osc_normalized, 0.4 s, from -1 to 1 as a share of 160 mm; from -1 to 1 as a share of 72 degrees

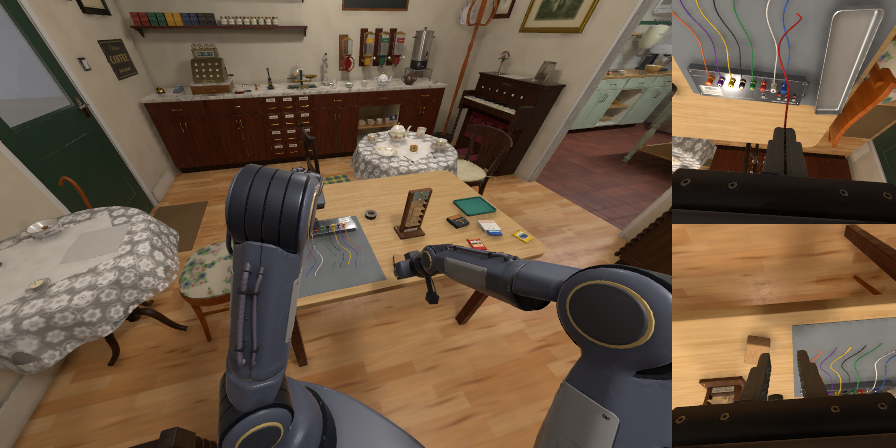R 545 61 858, 37 34 -87, -67 74 1, 29. L 543 428 973, 41 39 -82, -69 73 0, 0. Camera 47 41 1457, 66 36 -66, 47 -88 0

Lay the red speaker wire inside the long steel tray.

[0.000, 0.000, 0.000, 0.000, 0.000, 0.000, 0.47, -0.215, 0.331, 0.035, 0.003, 0.000, 0.045, 0.96]
